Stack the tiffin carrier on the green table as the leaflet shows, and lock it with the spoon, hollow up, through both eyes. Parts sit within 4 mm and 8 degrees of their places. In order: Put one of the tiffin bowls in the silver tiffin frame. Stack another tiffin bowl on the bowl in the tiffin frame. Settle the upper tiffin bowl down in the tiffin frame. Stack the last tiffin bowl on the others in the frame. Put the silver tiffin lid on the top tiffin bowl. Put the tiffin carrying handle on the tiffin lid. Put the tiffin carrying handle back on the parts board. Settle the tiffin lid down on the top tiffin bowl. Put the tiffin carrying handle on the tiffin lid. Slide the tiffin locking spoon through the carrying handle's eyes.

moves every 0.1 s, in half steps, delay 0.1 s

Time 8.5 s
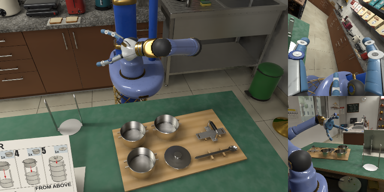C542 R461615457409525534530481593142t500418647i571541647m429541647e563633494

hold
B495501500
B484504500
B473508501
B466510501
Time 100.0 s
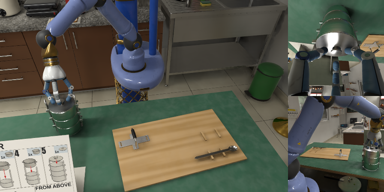C542 R410651417510587452596478481052t500465646i529518646m472516645e447576513

Rt500493501i506501501m496502501
Ri506501501
Ri506501501
Rm499501500
Rt500496501i506501501
Rt500501500i498498500m504498499
R500494500t500507499i491494498m510494497
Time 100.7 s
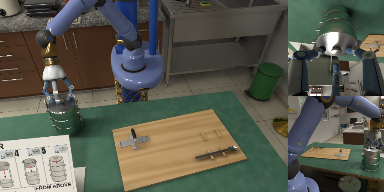C542 R410651417510587452596478481058t500462646i531519646m469518646e447576513

R500474500t500512497i485490495m516491495
R502452499t500500501i503501501m496502501
R503438501
R518440497499494503500t500493502
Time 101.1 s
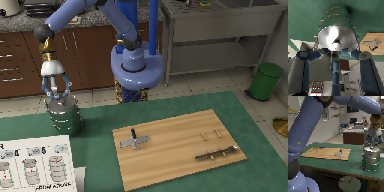C542 R410641417510587452596478481048t500466646i527515646m473516646e449575514

R522464495499492503500i505503501m495503501
hold
hold
R524498494499494503500t500501500i499500500m501500500
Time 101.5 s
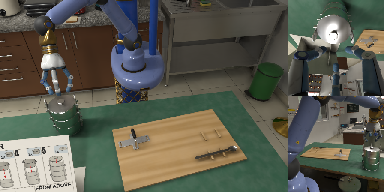C542 R413637417511587452597479484058t500463647i532518647m468518646e451574514

R552496489499486507500t500505500i496498500m504498500
R576496485497478512500
R590496481497474512500t500505500i496497500m504498500
R598498480497474512500t500501500i498499500m501499500
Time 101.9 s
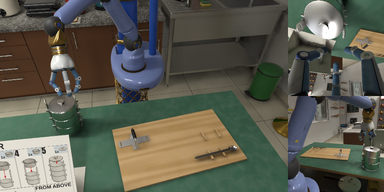C542 R428636413511587452599487499049t500468646i528516647m472517646e458571515

R600502479497474512500t500505499i493496498m507496498
R598512480497476512500t500501500i499499500m501499500
R595522479498480510500t500506498i493496498m507496498
R595532479499484507500t500499501i502501501m499501501
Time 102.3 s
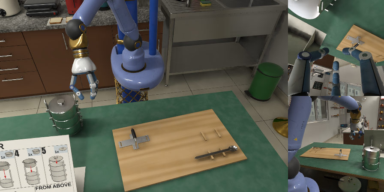C542 R450639408512587452598496517041t500471646i524514646m475514646e465569515

R592540480499486507500
R584550484498490505500
R580560483499494503500t500499500
R575566483
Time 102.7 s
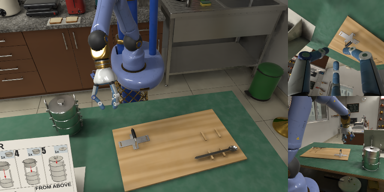C542 R469650404512587452597500525044t500470647i526515647m475515646e468569511

R572570485
R566566487
R558560488
R543546493
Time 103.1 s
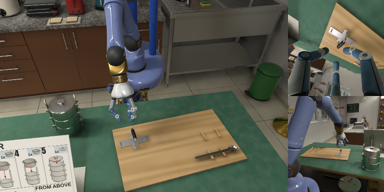C542 R483665400513587452597500525044t500470647i526515647m475515646e470572502

R528528495
R514514498
hold
hold
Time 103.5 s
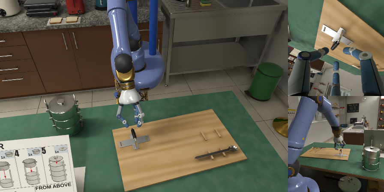C542 R487669400512587452597500525044t500470647i526515647m475515646e471573500

hold
R504520483
R507540471
R507548475
R502542490
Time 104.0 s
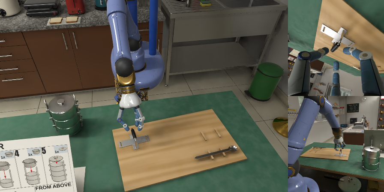C542 R488674396513587452597500525044t500470647i526515647m475515646e471577493

R501524497497500499500
hold
hold
hold
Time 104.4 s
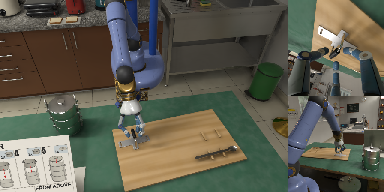C542 R488679395513586451597500525044t500470647i526515647m475515646e471578492

Rt500503500i498499500m502498500
Rt500505500i496498500m504497500
hold
Rt500505500i496498500m504498500
Rt500505500i496498500m504498500
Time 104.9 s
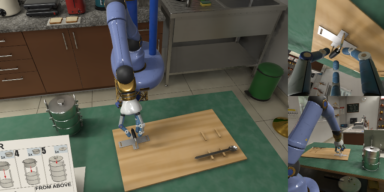C542 R488679395513586451597500525036t500475646i523513647m478513646e471578492

Rt500505500i496498500m504498500
Rt500505500i496497500m504498500
Rt500499500i496497500m504498500
R500500500t500498500i496497500m504498500
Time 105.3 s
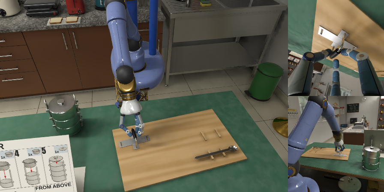C542 R488679395513586451597500525026t500480647i518511647m482511646e471578492

Ri495498500m504497500
Ri495498500m504497500
Ri495498500m504497500
Ri495497500m504498500
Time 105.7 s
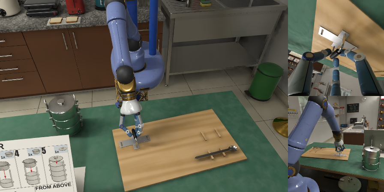C542 R488679395513586451597500525020t500478647i514508647m486508647e471578492

Ri495497500m505497500
Ri495497500m505497500
Ri499499499m505497500
Rt500505498i495496496m504497497
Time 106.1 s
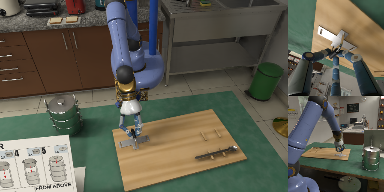C542 R488679395513586451597500525014t500477647i509506648m491505647e471578492

Rt500512495i488492492m511493492
Rt500517492i482489488m516490487
Rt500518492i483489488m515490488
hold
Ri485488489m514490490
Rm513489490
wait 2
R500472500
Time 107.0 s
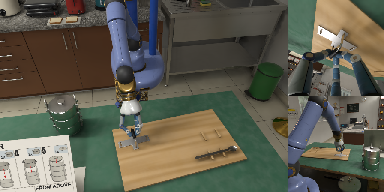C542 R488679395513586451597500525008t500479646i506505645m494504645e471578492

R498444501
R486420504i486487489m516490488
R474406505
R453410511
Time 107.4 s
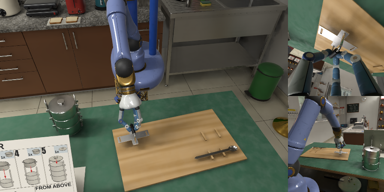C542 R486666395513586451597500525008t500479646i506505645m495504645e470574499

R435418517
R425424519
R422426520t500517492i487487490
R419430519500498500500
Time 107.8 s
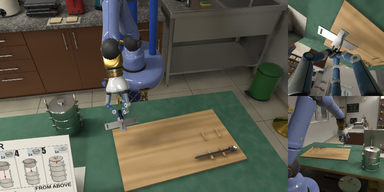C542 R472648399513586451597500525008t500479646i506505645m495504645e467570509

R417436520
R412444522
R408450524
R402460525
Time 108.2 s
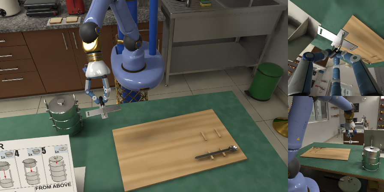C542 R454634404513586451597500526008t500479646i506505645m495504644e464569514

R399470524499500498500
R400478525
R398486526
R400494525i487486490
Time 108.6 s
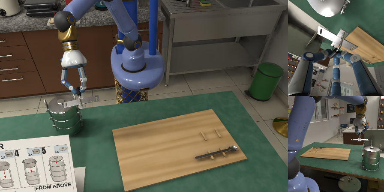C542 R432628410514586451597499526008t500479646i507505645m495504644e456572515

R408500524
R430500519
R454500513
R476500506
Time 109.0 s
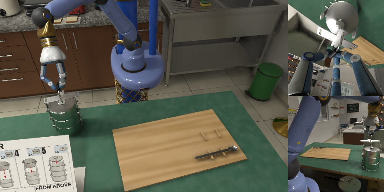C542 R414628415514586451597499526008t500479646i507504646m496504644e449575514

hold
hold
hold
R496506517501504497500
